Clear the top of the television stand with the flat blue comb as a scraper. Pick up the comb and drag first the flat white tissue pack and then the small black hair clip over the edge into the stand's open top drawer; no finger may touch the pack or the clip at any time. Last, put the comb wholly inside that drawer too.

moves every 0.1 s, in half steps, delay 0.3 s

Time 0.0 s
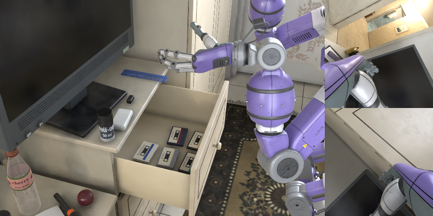C537 R530600560407496463466470589096t515488623i521606624m504606625r487607622e597680581 L509618473428486568569469566096t515512623i521394624m504394625r487393622e574688438

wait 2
Li501500500r500511501
Li502500500m501500500r500542494
Lm502500500r502564467
Li502500500r503552448
Lr503525455
Lr501503475
Lr500500492
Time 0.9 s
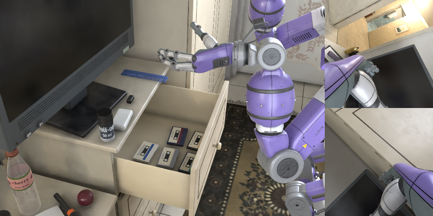C537 R530600560407496463466470589096t515488623i521606624m504606625r487607622e597680581 L509618473428486568569469566096t515512623i523395624m505394625r488436614e575688438

Lt500499500m500501500r500499496
L499504506496500501500
L500512513491502502500i500502501
L502524524484502505500t500496501i500503501m500501500
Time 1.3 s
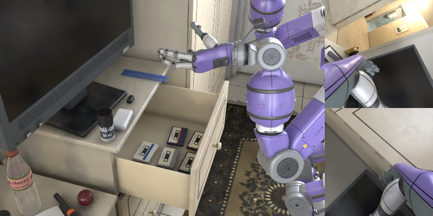C537 R530600560407496463466470589096t515488623i521606624m504606625r487607622e597680581 L509618473428486568569469566096t515512623i524395624m506394625r490460568e575688438

L501534540475504507500t500497501
L500542548468504508500t500496501i500503500
L501548553465504508500t500492502i500502501m500503501r500500499
L503550554463504509500t500496500i500502500m500503500r500501500e523510487
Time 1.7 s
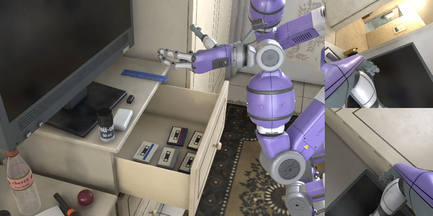C537 R530600560407496463466470589096t515488623i521606624m504606625r487607622e597680581 L509620476429490570570475567096t515510623i524396625m506395625r490459566e577690437

L503548554465506510500i500504500m500505500e518506488
L503548554465506508500t500498499r500500501e514506492
L502550557465506508500i500504500m500505500e509504498
L502548557463504509500t500496500i500504500m500505500e506504501
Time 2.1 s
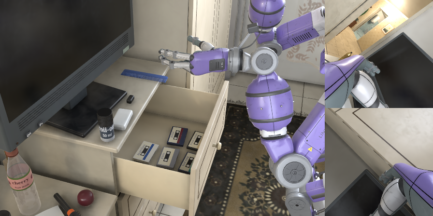C537 R530600560407496463466470589096t515488623i521606624m504606625r487607622e597680581 L510631488431504573573497569090t515503625i524399626m506397626r490460566e582692435

L502548557465504510500t500497500i500504500m500505500e503504503
L501548556465506510500t500495500i500504500m501505500e501504507
L501548556465506508500i500504500m501505500e498504510
L502548557465506508500t500495500i500504500m500505500e494502515
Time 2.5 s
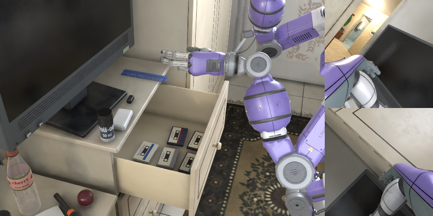C537 R530600560407496463466470589096t515488623i521606624m504606625r487607622e597680581 L510642500433519572574520564082t515501624i524405626m506403625r490460567e584694435

L504548556465506508500t500496500i500504500m500505500e493502516
L504548556463506509500t500495500i500504500m500505500e492504519
L502548557463504509500t500498500i500499500m500501500e488502523
L502550557463504509500t500489500i500504500m500505499r500500498
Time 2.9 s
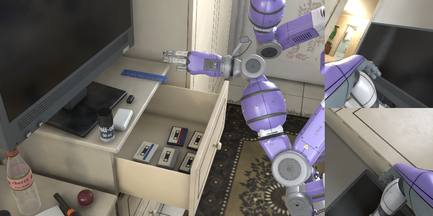C537 R530600560407496463466470589096t515488623i521606624m504606625r487607622e597680581 L510654512434534567575542552072t515496624i524410626m507409625r490460567e583694437

L502550557466506509500t500497500i500502500m500503500r500500499
L502550557466506509500t500495500i500504500m500505500
L502548557463506509500t500498500i500504500m500505500r500500501
L503548559463506509500t500496500i500504500m500505500e485498532
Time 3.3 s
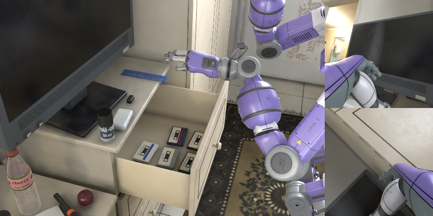C537 R530600560407496463466470589096t515488623i521606624m504606625r487607622e597680581 L511665524433547558572559536063t515491624i524412626m506413625r490460566e581695443

L503550559463504509500i500505500m500505500e483498537
L503552559463504509500t500496500i500505500m500505500e486498540
L503550559465506508500i500505500m500505500
L502548557465506508500t500497500i500505500m500505500
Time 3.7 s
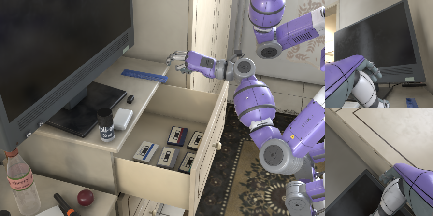C537 R530600560407496463466470589096t515488623i521606624m504606625r487607622e597680581 L512676537432556547569571515052t515486624i524418626m506420625r490460566e579696450

L504548556466506509500t500497500i500506500m500504500
L502538544475504507500t500496500i500505500m500503500
L503526529483502504500
L503514516488502502500t500493499i500504499m500504499r500500499
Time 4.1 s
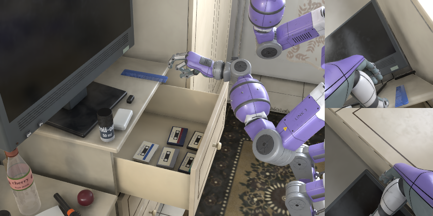C537 R530600560407496463466470589096t515488623i521606624m504606625r487607622e597680581 L512688549429563533564576492042t515482624i524424626m506426625r490460566e576696459

Lt500499500i500501500m500501500r499500500
Lt500496499i500503499m500502499r500500499
L499500498t500502501i500499501m500498501r500500501
Li500499500
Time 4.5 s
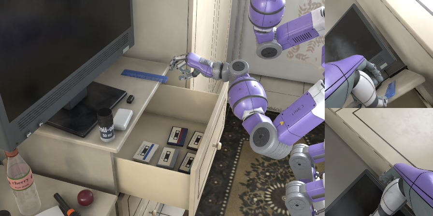C537 R530600560407496463466470589096t515488623i521606624m504606625r487607622e597680581 L512694556427564524561577479033t515477624i524429625m506429625r490460566e576695465

hold
L498502501
L493510501501500502500r500500499
L486518501t500499500i500501500m500501500
L475530504501500504500e496496501
L467536506503500507500t500498500i500499500
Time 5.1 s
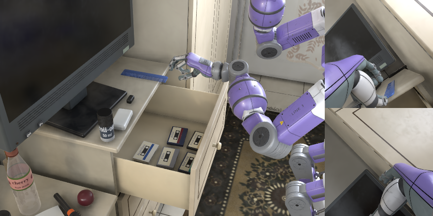C537 R530600560407496463466470589096t515488623i521606624m504606625r487607622e597680581 L512694556428564524561577479034t515478625i524429625m506429625r490460567e576695465

L465532508502500506500i500501500m500501500
L468522508501502504500i500499500
L469512509501502504500t500495499i500503500m500503499
L475506510t500499500m500502500
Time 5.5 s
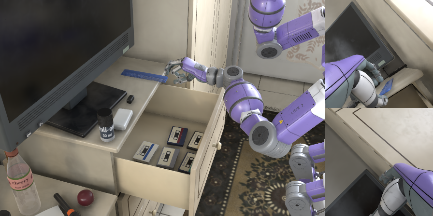C537 R530600560407496463466470589096t515488623i521606624m504606625r487607622e597680581 L507700557425561525558579480032t515477625i524430625m506430625r490460566e576695466

L482502507501500502500t500496499i500502500m500502500
L490500503t500501500
hold
hold
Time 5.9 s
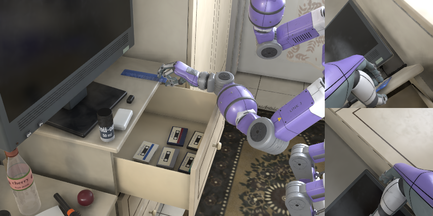C537 R530600560407496463466470589096t515488623i521606624m504606625r487607622e597680581 L500703559424559526556581480027t515473624i524431625m506432625r490460566e574694469

L500500500
Lt500496500i500505500m500505500
hold
Lt500496500i500505500m500505500
Lt500496500i500505500m500505500
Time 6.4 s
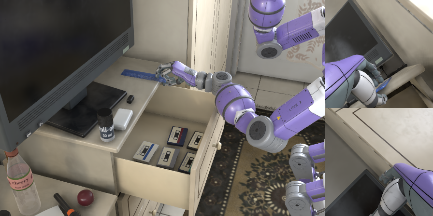C537 R530600560407496463466470589096t515488623i521606624m504606625r487607622e597680581 L499703559424559527556581481027t515474624i524432625m506433625r490460566e574694470

Li500505500m500505500
Lt500496500i500505500m500505500
Lt500496500i500505500m500500499
Lt500496500i500500499
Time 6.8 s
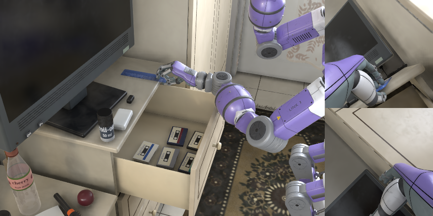C537 R530600560407496463466470589096t515488623i521606624m504606625r487607622e597680581 L499703559424559527555581481015t515469624i524439625m506439626r490460566e574694470

Lt499500500i500502499m500503499
Lt501488496i498509497m500509497r500500499
Lt502476490i497516495m499515494r500500497
Lt503475489i497514495m499515493
Lt503475489i497513495m499516493r500500497
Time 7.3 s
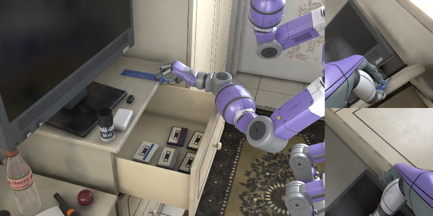C537 R530600560407496463466470589096t515488623i521606624m504606625r487607622e597680581 L499703559423559527555581481011t515466624i524440625m506440625r490460566e574694470

Li497514494m499516492r500500497
Lt502476489m498517492
Lt502475488i498515493m497518491r500500497
Lt503474488r500499497
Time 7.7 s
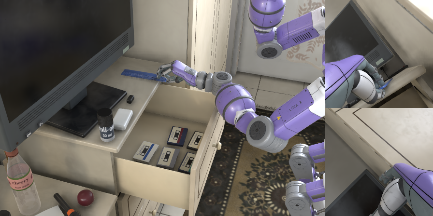C537 R530600560407496463466470589096t515488623i521606624m504606625r487607622e597680581 L499702559423557527554582481005t516462623i523443625m507441625r490460562e574694470

L499502498
L500494500
L498476501t502473487i497517493r500499498
L498454501e480484498
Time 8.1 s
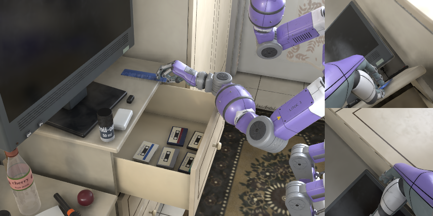C537 R530600560407496463466470589096t515488623i521606624m504606625r487607622e597680581 L499702559422557527553582481005t515462623i524443625m501442625r490459558e574694470

L498432501498500491500e473478498
L498412501497500490500e470474501
L497402497497500490500e467468503
L497398493497500490500t500476489r500499499e464462506
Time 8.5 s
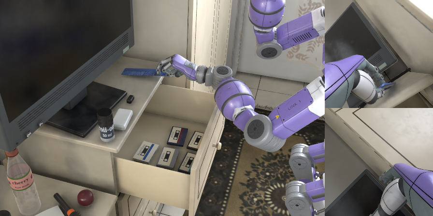C537 R530600560407496463466470589096t515488623i521606624m504606625r487607622e597680581 L499694559423558526555582481000t516460622i525444625m502446623r490458556e572692469

L491406479497500490500i495516492e463460496
L482418458496500488500e465460479
L474432436496500488500e467462459
L469446420496500488500e474464442
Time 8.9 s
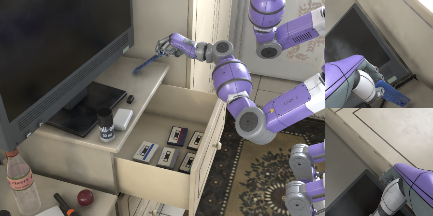C537 R530600560407496463466470589096t515488623i521606624m504606625r487607622e597680581 L498673558427564525560577479000t516458621i526444625m502446624r490457556e565685470

L464464411496500488500t500478490i493516493m503514492e482468430
L462480405497500490500e493474421
L462492402498500494500e503480418
L462498402498500494500m497509495e509480416
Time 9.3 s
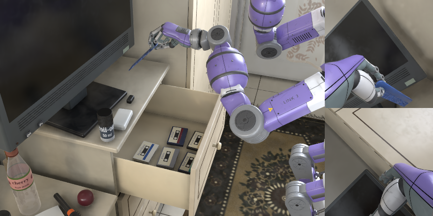C537 R530600560407496463466470589096t515488623i521606624m504606625r487607622e597680581 L493660543433571523567570477000t516458622i527445624m502446624r490457555e558677462

L462500402e512478419
L461502400499500496500e517476419
L462502402498500494500e520472425
L466500409498500494500m498511494e518470437
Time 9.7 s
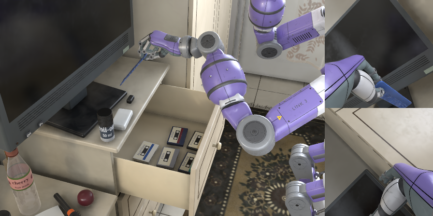C537 R530600560407496463466470589096t515488623i521606624m504606625r487607622e597680581 L485658522437575522570566475000t515459622i520446625m508446624r490457555e558672444

L472500427e517476451
L480500449e512482467
L489500470499498498500
hold
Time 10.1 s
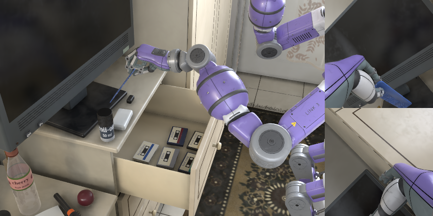C537 R530600560407496463466470589096t515488623i521606624m504606625r487607622e597680581 L477659501440577521573563474000t514459622i520446625m508446624r490457555e562666428

L499500498500500500500
hold
hold
L501504502
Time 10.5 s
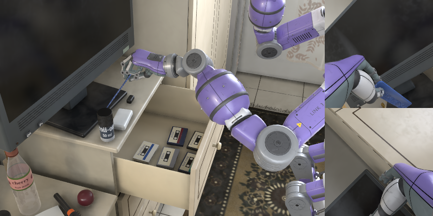C537 R530600560407496463466470589096t515488623i521606624m504606625r487607622e597680581 L475659496441578520573563474000t514459622i520446625m508446624r490457555e564663423

L501512502497500500500
L501524502493498501500
L503534503490496503500
L505538503490498503500
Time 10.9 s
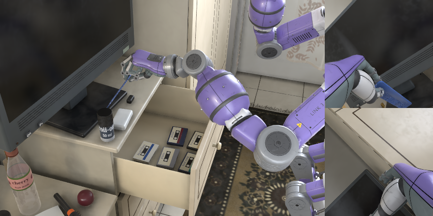C537 R530600560407496463466470589096t515488623i521606624m504606625r487607622e597680581 L475659496441578520573563474000t514459622i520446625m508446624r490457555e564664423

L508534501491498502500t501479490i500515492m497512493
L513524497493498501500
L521512494
L528502490i498513494
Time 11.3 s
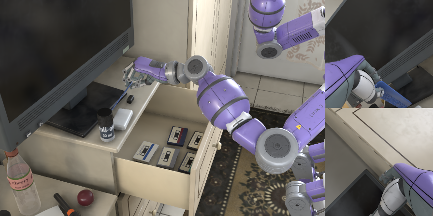C537 R530600560407496463466470589096t515488623i521606624m504606625r487607622e597680581 L476667496439578514573562471000t514459622i520446625m508446624r490457555e565666424

L536500487
L540500486
L542500485t502478490i496511495
L542500485
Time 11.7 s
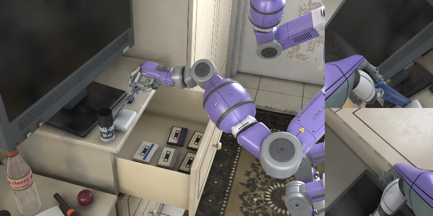C537 R530600560407496463466470589096t515488623i521606624m504606625r487607622e597680581 L481669495439578512573562470000t514459622i524447624m505446624r490457555e568668422

L540500486e519484469
L532500489
L522500492i497513494
L512500496
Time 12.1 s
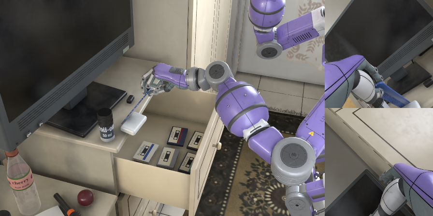C537 R530600560407496463466470589096t515488623i521606624m504606625r487607622e597680581 L490669491439578512573562470000t513459622i524447624m505446624r490457555e573667415

hold
L500500500
hold
hold
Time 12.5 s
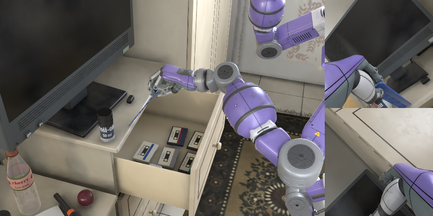C537 R530600560407496463466470589096t515488623i521606624m504606625r487607622e597680581 L494669490439578512573561470000t513459622i523447624m505446624r490457555e575664411

L499494506
L496484514
L491476530
L489470550
L484472569
L479484583t504479490m500513492
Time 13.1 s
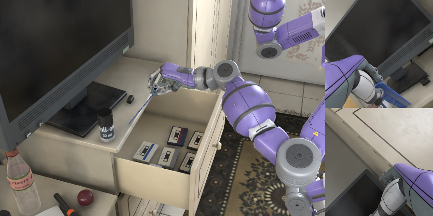C537 R530600560407496463466470589096t515488623i521606624m504606625r487607622e597680581 L494667491439578512573562470000t513459622i523447624m505446624r490457555e574665413

L479492589
L480494587e461508585
L484496569
L489498544
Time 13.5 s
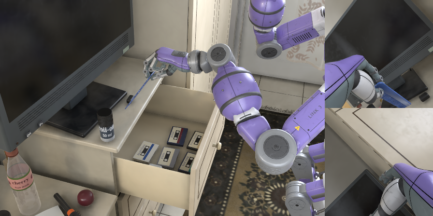C537 R530600560407496463466470589096t515488623i521606624m504606625r487607622e597680581 L490662505439579511573561470000t513459622i523447624m504446624r490457555e564669428

L494500525t504478490i497514493
hold
hold
hold
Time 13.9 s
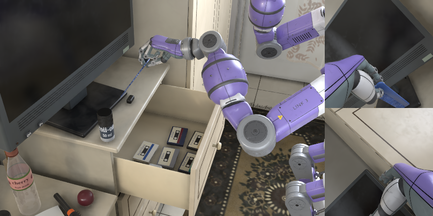C537 R530600560407496463466470589096t515488623i521606624m504606625r487607622e597680581 L487661520439578511573561470000t513460622i523447624m502447623r490457555e558670443

hold
hold
L499500498
hold
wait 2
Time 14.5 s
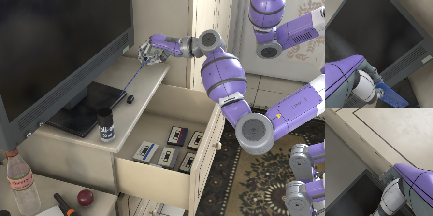C537 R530600560407496463466470589096t515488623i521606624m504606625r487607622e597680581 L487661522439578512573561470000t513460622i522447624m502447623r490457555e557671444

L500506500t503478490i498515492
L500514500502500499500
L500524500502502496500
L502530499503502495500
L504528499505502496500
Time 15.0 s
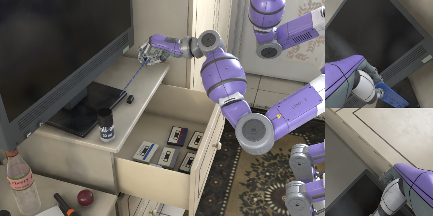C537 R530600560407496463466470589096t515488623i521606624m504606625r487607622e597680581 L486662522439578512573561470000t513460622i523447624m502447623r490457555e558671444

L510522497503502497500
L518510493
L525504490m503513493
L532500489
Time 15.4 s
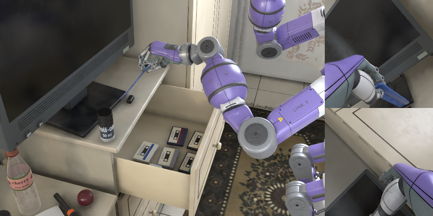C537 R530600560407496463466470589096t515488623i521606624m504606625r487607622e597680581 L487668521442580514575560471000t513461622i525449623m502447623r490457555e560673442

L537500488
L538500487t504476489i495513493m504513492e509500480
L540500486e508498478
L538500487e511500481
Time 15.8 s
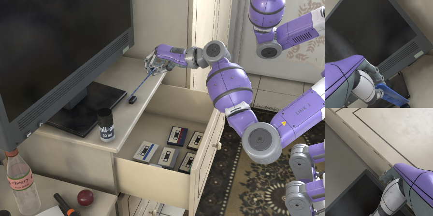C537 R530600560407496463466470589096t515488623i521606624m504606625r487607622e597680581 L492669520442580515575560471000t512461622i525449623m501447623r490457555e562675439

L532500489
L524500491
L516500495t505475489i493513493
hold
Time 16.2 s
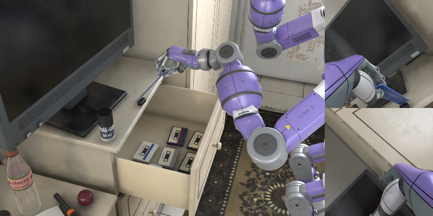C537 R530600560407496463466470589096t515488623i521606624m504606625r487607622e597680581 L501669517442580515575560471000t512461623i527450622m503447623r490457555e564675435

hold
hold
hold
hold
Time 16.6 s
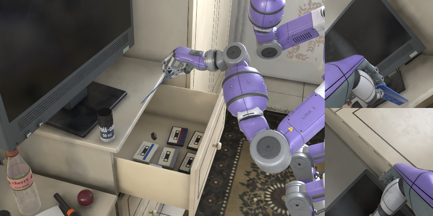C537 R530600560407496463466470589096t515488623i521606624m504606625r487607622e597680581 L505669515442580515575560471000t512461622i523449623m503447623r490457555e566676433

hold
hold
L507500492499504496500
L515500483499508493500
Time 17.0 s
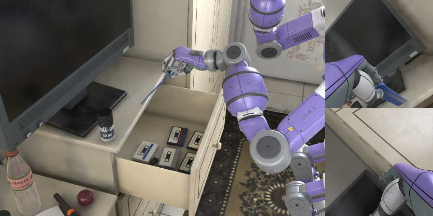C537 R530600560407496463466470589096t515488623i521606624m504606625r487607622e597680581 L505669515442580515575560471000t512461622i522448623m503447623r490457555e566676433

L523498468500516487500
L530498458498522481500
L527500460494526479500
L517506471491528479500
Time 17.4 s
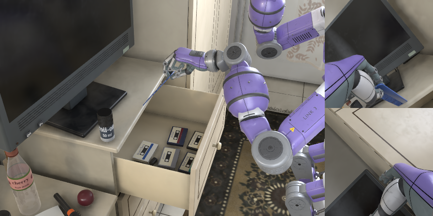C537 R530600560407496463466470589096t515488623i521606624m504606625r487607622e597680581 L506669514445582516575557468000t512461622i522448623m503447623r490457555e566674430

L502514486488528482500
L490520498485526481500
L484522505481526482500
L482522507482526484500
